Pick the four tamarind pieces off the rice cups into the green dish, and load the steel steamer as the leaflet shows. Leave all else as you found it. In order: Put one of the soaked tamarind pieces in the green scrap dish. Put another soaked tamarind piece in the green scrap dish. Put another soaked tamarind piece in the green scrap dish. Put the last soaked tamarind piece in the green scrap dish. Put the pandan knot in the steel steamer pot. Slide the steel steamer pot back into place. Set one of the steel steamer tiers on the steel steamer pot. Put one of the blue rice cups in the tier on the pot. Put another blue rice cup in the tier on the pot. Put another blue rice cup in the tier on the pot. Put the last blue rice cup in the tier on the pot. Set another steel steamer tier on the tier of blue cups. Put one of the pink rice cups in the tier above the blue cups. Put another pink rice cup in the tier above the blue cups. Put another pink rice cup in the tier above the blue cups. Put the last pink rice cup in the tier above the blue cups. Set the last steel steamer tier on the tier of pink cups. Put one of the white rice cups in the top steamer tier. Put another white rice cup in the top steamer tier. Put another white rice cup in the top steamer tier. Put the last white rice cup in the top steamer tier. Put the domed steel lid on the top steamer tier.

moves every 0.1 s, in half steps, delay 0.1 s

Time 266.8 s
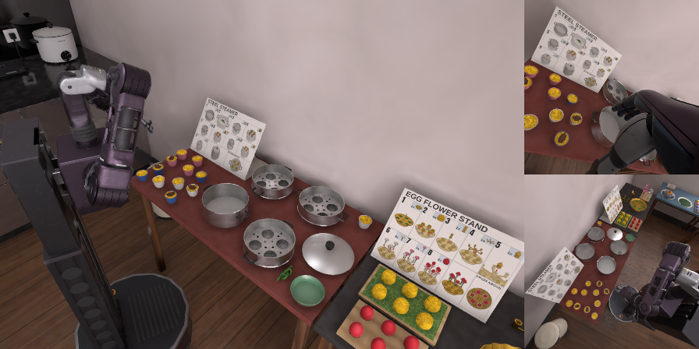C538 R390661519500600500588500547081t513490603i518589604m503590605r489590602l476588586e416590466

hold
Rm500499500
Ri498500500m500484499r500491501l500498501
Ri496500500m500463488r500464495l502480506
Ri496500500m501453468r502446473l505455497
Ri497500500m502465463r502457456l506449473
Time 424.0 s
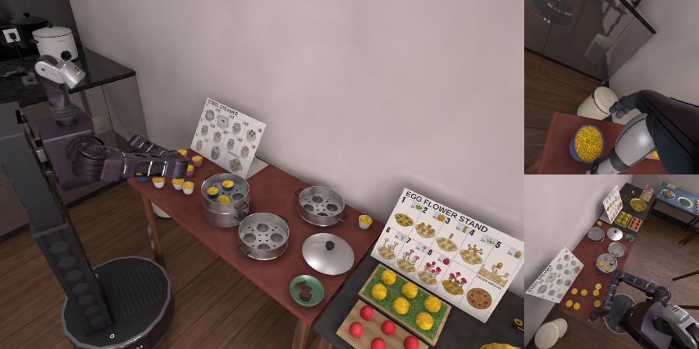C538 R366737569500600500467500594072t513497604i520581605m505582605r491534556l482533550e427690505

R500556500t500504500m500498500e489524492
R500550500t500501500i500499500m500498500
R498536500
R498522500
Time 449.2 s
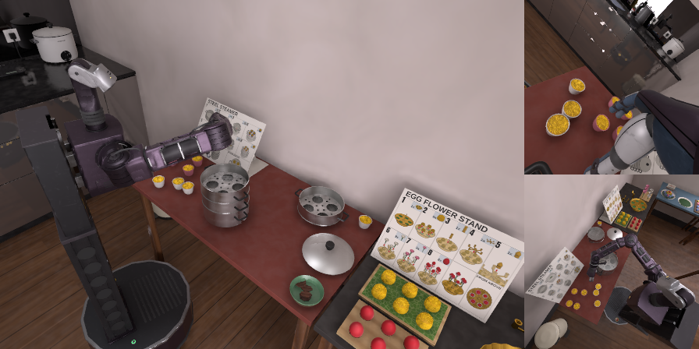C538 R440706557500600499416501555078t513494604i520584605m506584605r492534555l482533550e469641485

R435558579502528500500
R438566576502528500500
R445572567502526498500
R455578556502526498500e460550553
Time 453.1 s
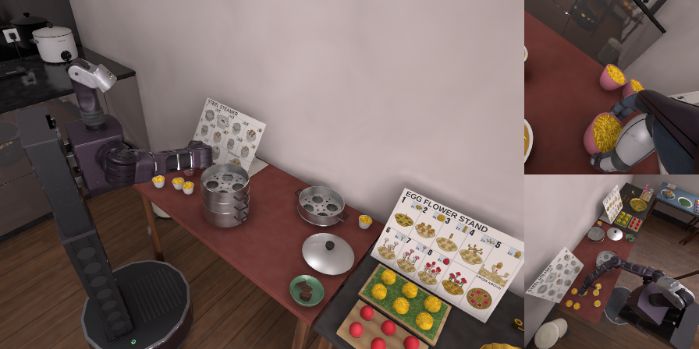C538 R420751583500600500444500583048t513509604i520569605m506570605r492534554l482533549e451679507

R498476500t501516498i499491499m500492499r500500498l501500498e509488493
R499452496500502500500r500500498e518484491
R506428489500510500500r500500498l500500498e534468473
R512410477500518500500e543450470
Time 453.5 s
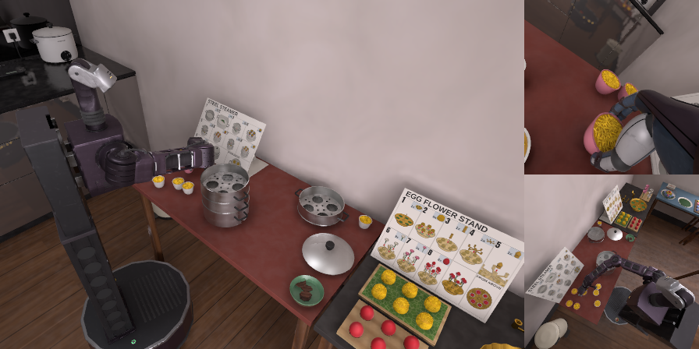C538 R420744582500600500445501584048t513509604i520569605m505570605r492534552l483533547e453677506

R520402463500522500500r500500498l500500498
R526406451500522500500
R533410442500522500500
R536412435500522500500r500501498l500501499
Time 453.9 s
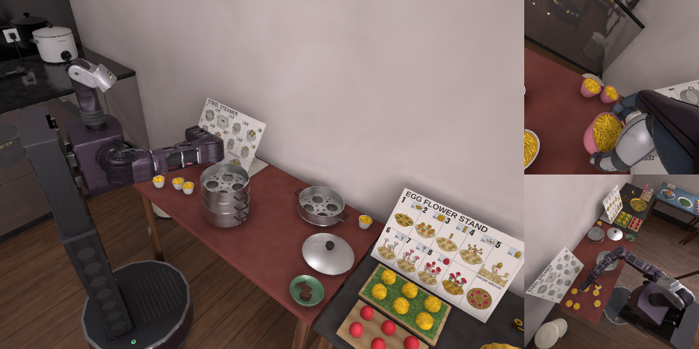C538 R425725574501600500459500591048t513509604i520569605m506570605r492534550l482533545e463664498

R539420429498522502500
R542426425498522502500e535442418
R544432422498522500500e530446411
R545438418498522500500r500501499l500501499e525456405
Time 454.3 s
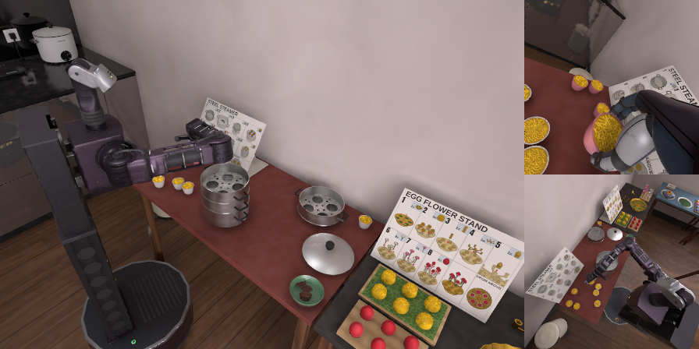C538 R434708559500600501475500597048t513509604i520569605m506570605r492534548l482534544e472652482

R547446414498522500500e517462401
R549454414498522500500e512470397
R552462411498522502500e505480389
R553472407498522502500e497488386
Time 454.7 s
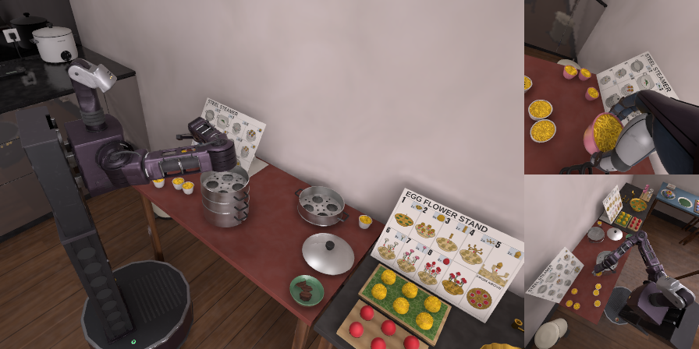C538 R445697541501600501491499600048t513509604i520569605m506570605r492535547l482535543e476644461

R550486409498520500500e491500389
R547498414498520500500e485508397
R539512431498518500500e484516419
R527522454498512500500e486514443
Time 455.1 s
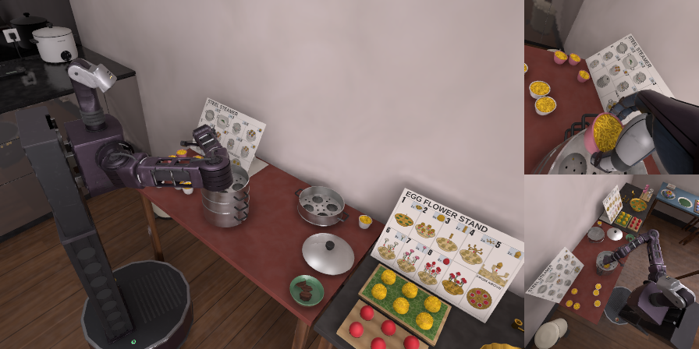C538 R456695522500600501506499600048t513509604i520569605m506570605r492535547l482535543e475644437

R514520476498506500500
hold
hold
hold
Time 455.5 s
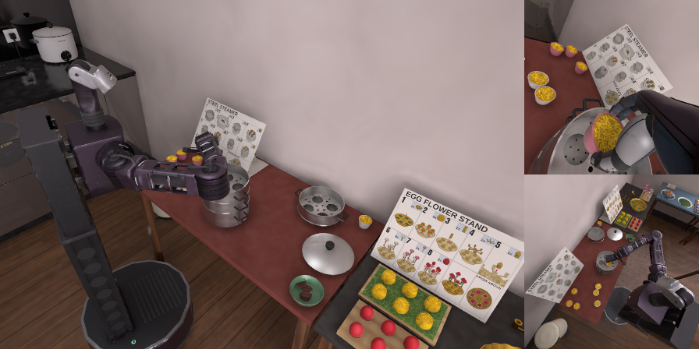C538 R459698518501600500510500599048t513509604i520569605m506570605r492535547l482535543e473646430

hold
R498526500
R498552500
R498566500
R498564500
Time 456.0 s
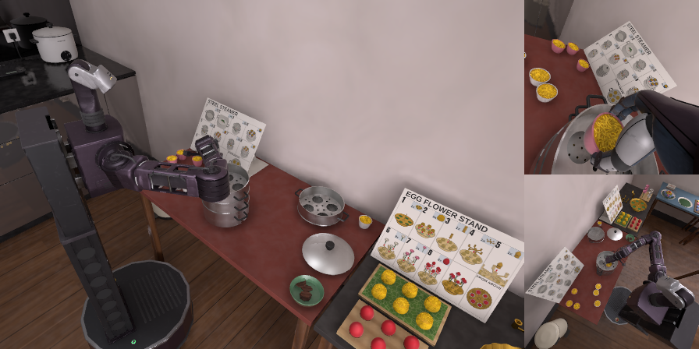C538 R459703518501600500510500599047t513509604i520569605m506570605r492535547l482535543e473649431

R498554500
R498542502
R498528502
R498516500
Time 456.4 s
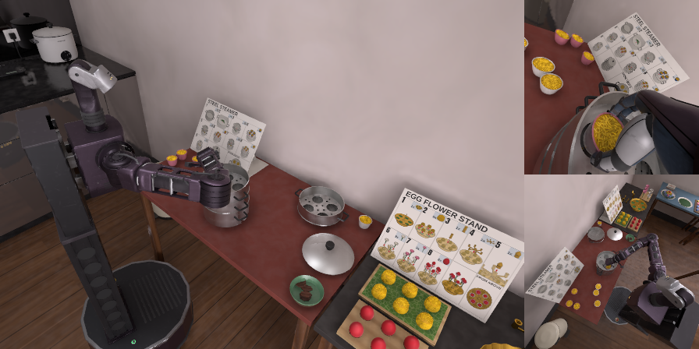C538 R459715518500600500510500599047t513509604i520569605m506570605r492535547l482535543e474656432

R498506500
hold
hold
R498496502t500508499i500496500m500496499
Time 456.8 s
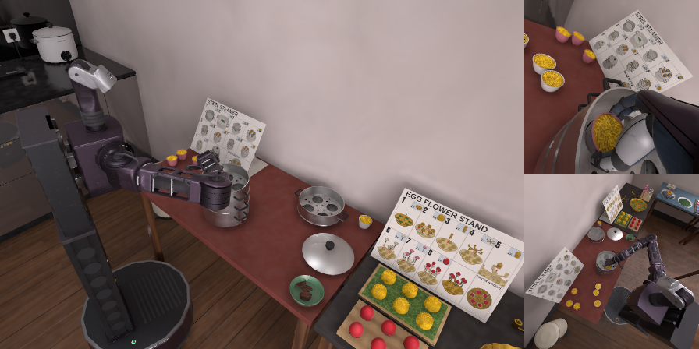C538 R459717517501600500510500599047t513509604i520569605m506570605r492535547l482535543e474657432

R498490502t501500500i500499500m500499500
R498472502t500498500i500502500m500502500
R500454502t500496500i500504500m500504500
R509438507t500490500i500511500m500511500r500500501l500500501e498458500
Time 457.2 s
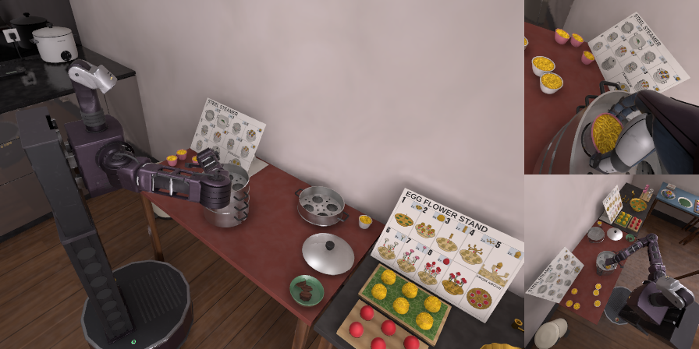C538 R459713518500600500510500599051t513507604i520571605m506571605r492535547l482535543e474656431

R522434517t500485499i500514500m500515500l500499503
R542444533t500489500m500511500r500499505
R556460541t500495500i500504500m500504500r500499504l500499504
R557476539
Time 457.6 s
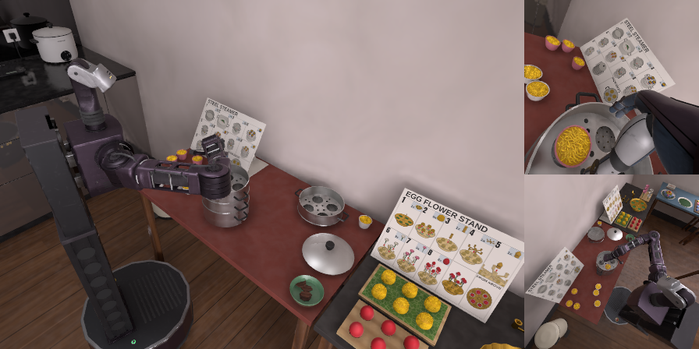C538 R465701522501600500510500599080t513493604i520585605m506585605r492535550l482534546e474648433

R544488531t500502500r500500502l500500502
R522496517l500500501
R505498505r500500502l500500501
Rr500500503l501499502
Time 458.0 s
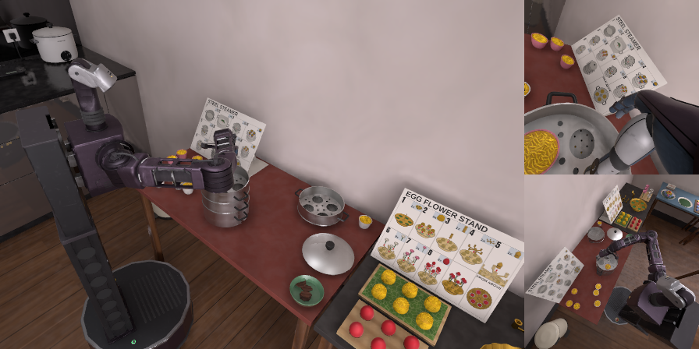C538 R473699528500600500510500599078t513495604i520584605m506585605r492534553l482533548e475646438

hold
B500501501
B497507506
B492518514
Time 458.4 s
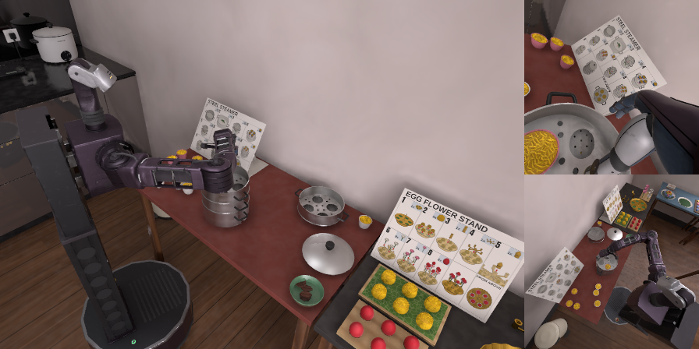C538 R473699528500600500510500599078t513494604i520584605m506585605r492534556l482533550e475646438

B486531525
B481542533
B477550540
B474555544
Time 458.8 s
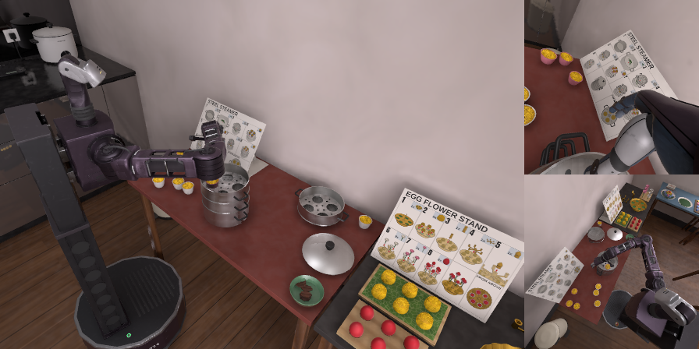C538 R455699545500600500502500600078t513494604i520584605m506585605r492534556l482533550e466646453

B474555544
B476552541
B478547538
B483538531
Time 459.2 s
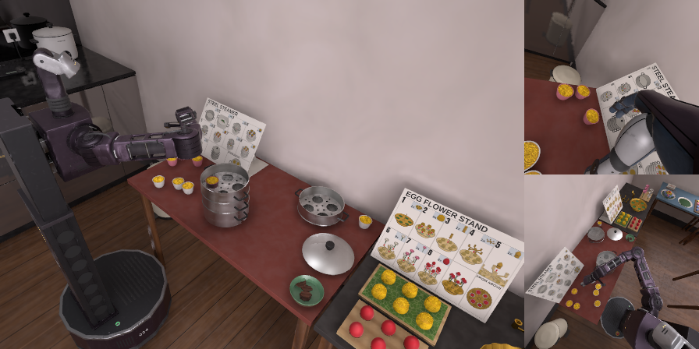C538 R423699568501600500489500599078t513494604i520584605m506585605r492534556l482533550e446646478

B489526521
B494514511
hold
hold
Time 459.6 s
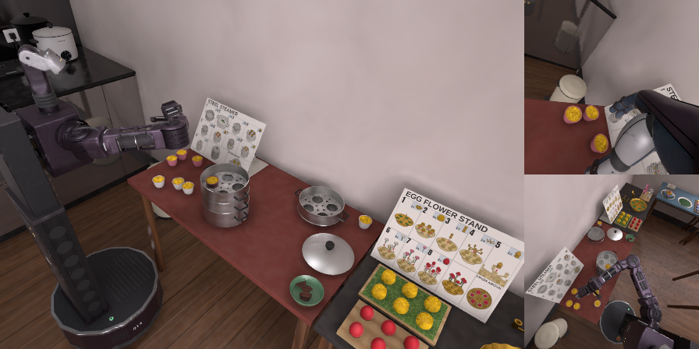C538 R409699577501600500484500599078t513494604i520584605m506585605r492534556l482533550e435646491

hold
hold
hold
R503512512
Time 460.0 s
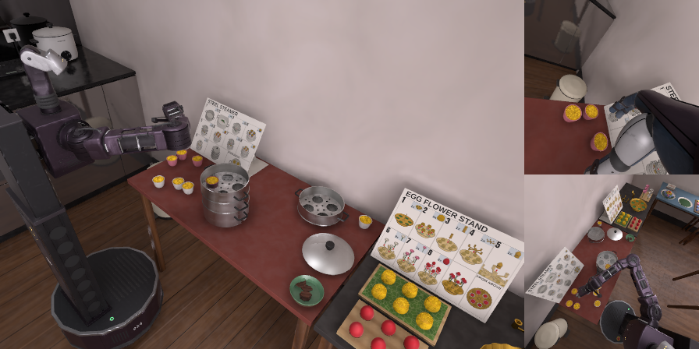C538 R410699577501600500484500599078t513494604i520584605m506585605r492534556l482533550e435646491

R515528522500502500500
R522548534500504500500
R526558544500504500500
R529566552501506498500
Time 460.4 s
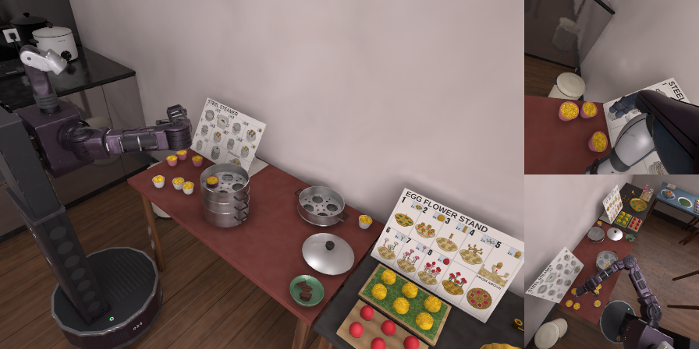C538 R414706582500600500486500599078t513494604i520584605m506585605r492534556l482533550e435649495

R532570556501506498500
R535570555501506498500
R535568555e484538556
R532568551501504498500e481538553
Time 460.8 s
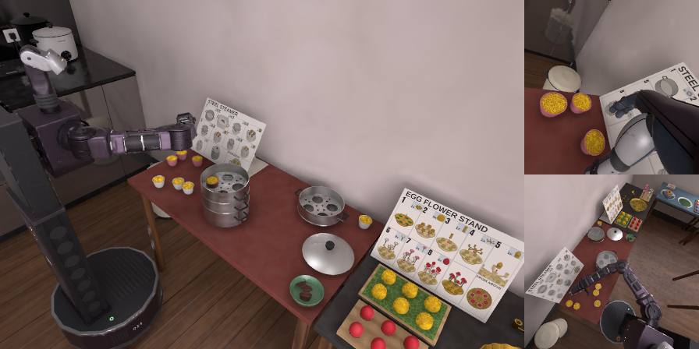C538 R421721594500600499489501599078t513494604i520584605m506585605r492534556l482533550e433658506

R529566548501506498500e478542549
R521556536e480542541
R513544525503504499500e483534528
R506526511e491520516
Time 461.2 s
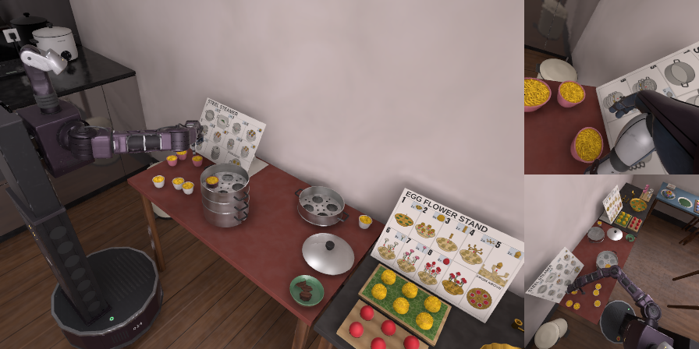C538 R427734603500600499492501600078t513494604i520584605m506585605r492534556l482533550e429666517

R501510503
hold
hold
hold
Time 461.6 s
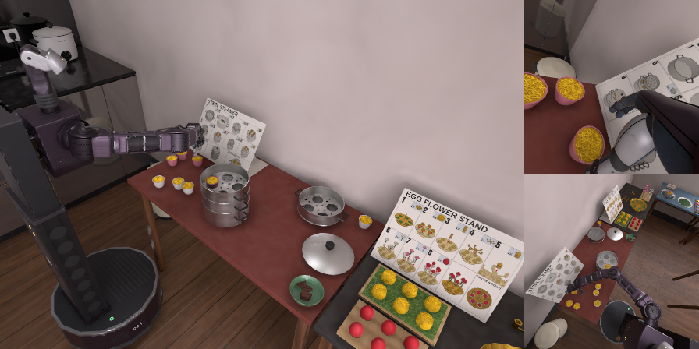C538 R427736604501600500493500600078t513494604i520584605m506585605r492534556l482533550e427669518

hold
R499498502
R499496502
hold
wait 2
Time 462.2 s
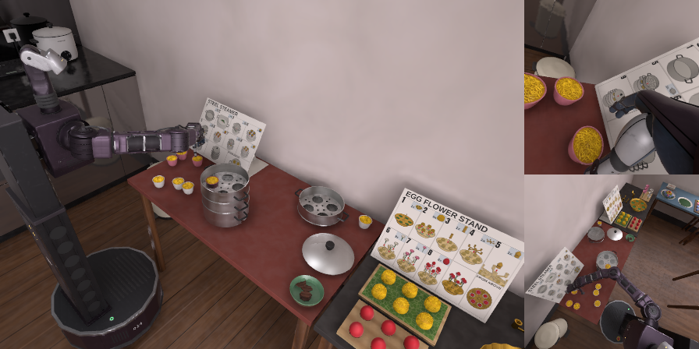C538 R427736604501600500493500600078t513494604i520584605m506585605r492534556l482533550e427669519

R498526499t500507500i500495500m500495500
R497552501
R497558501i500496500m500495500
R497550501t500504500m500498500
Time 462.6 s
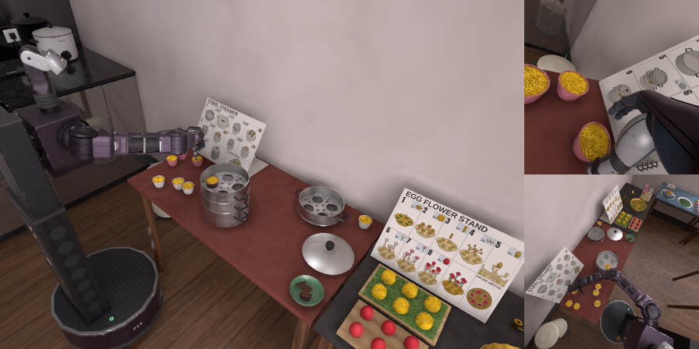C538 R427743604500600500493500600067t513501604i520580605m506580605r492534556l482533550e426672519

R498536499t499500500i500498500m500498500
R498522499
R498510499t500499500
hold
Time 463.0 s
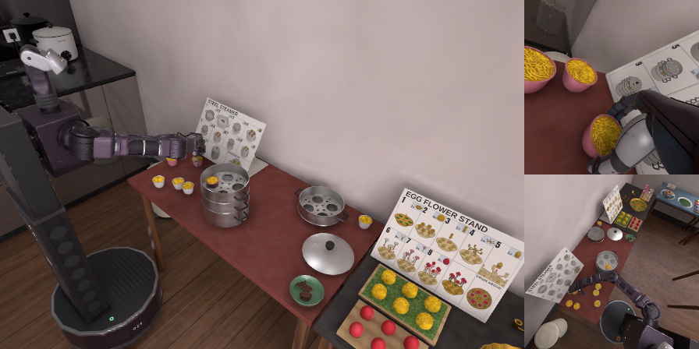C538 R428750604501600500493500600064t512501604i520578605m506578605r492534556l482533550e424678521

hold
Rt500506500i500495500m500495500
hold
Rt500506500i500495500m500495500
Rt500505500i500495500m500495500
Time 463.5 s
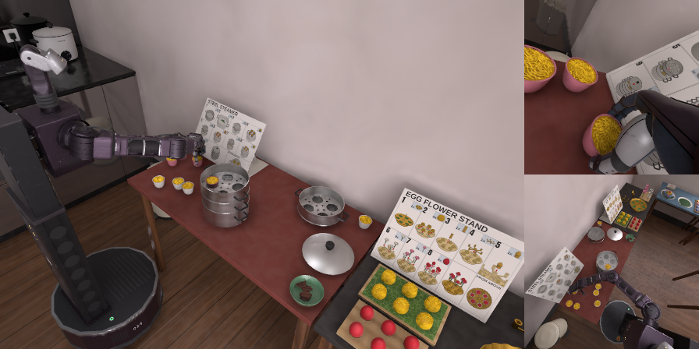C538 R428750604501600500493500600054t513506604i520573605m506573605r492534556l482533550e424678521

Rt500505500i500495500m500495500
Rt500500501i500499500m500495500
Rt500504500i500499500m500499500r500500499
Rt501511499i499496500m500497499r500500498l500500498
Rt501518498i499493500m500494499
Rr499500497l501500498
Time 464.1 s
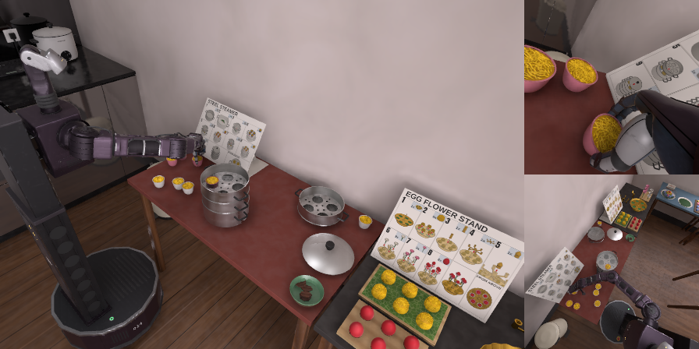C538 R428750604501600500493500600050t513509604i520571605m505571605r492534554l482533549e424678521

R498494499i499491499m500491498l501500498
R498476499r500500498
R499454497r500500498l500500498
R507432484e526452476
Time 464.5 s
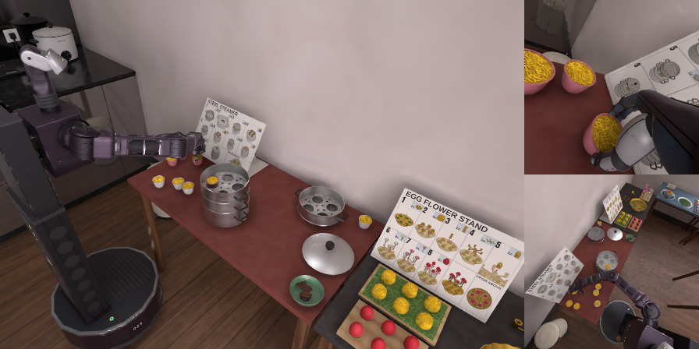C538 R428747604501600500493500600048t513509604i520570605m505570605r492534552l483533547e424677520

R517422466t500516498m500492499r500500498l500500498e532444462
R527416453
R533416445r500500498l500501498
R535416439
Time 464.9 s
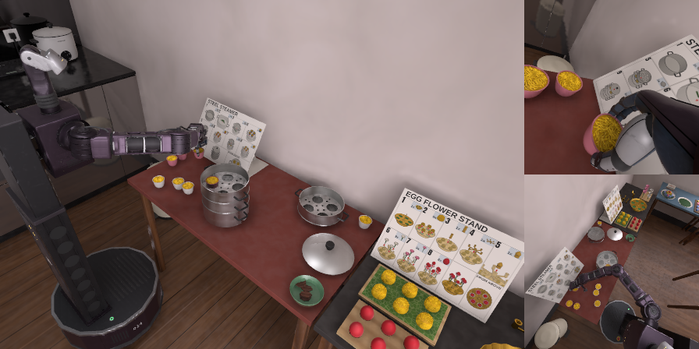C538 R432731597501600501493500600048t512509604i520570605m505570605r492534550l482533545e430666512

R537420435
R538426434t501516498r500501499l500501499
R541430431
R543432427e507470429
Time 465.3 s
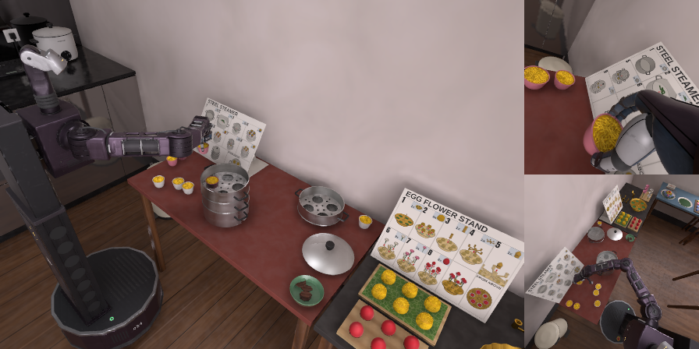C538 R441715583501600501493499600048t512509604i520570605m505570605r492534548l482534543e435659497

R544436425499502502500e501472433
R546440424r500501499l500501499
R547444422
R548450421
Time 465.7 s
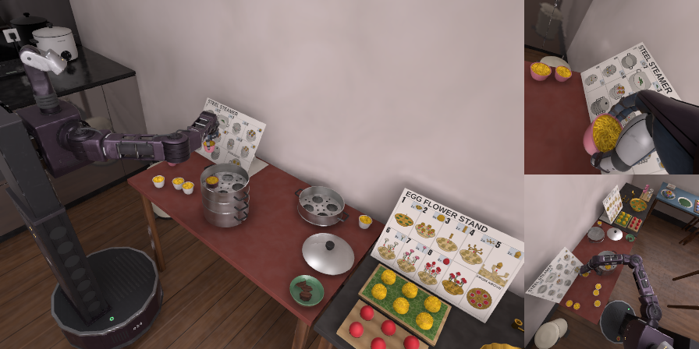C538 R451703567501600501494499600048t512509604i520570605m505570605r492535547l482535543e435653482

R550456417
R552460416
R553466414
R554472412
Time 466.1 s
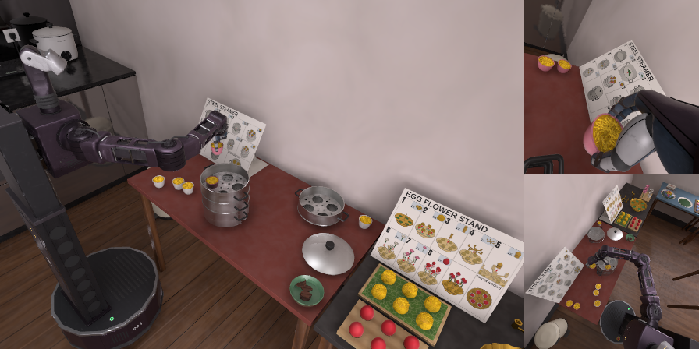C538 R461695552500600501494499600048t512509604i520570605m505570605r492536547l482535542e434652470

R556480413e487494464
R554490412
R555498410
R552508416
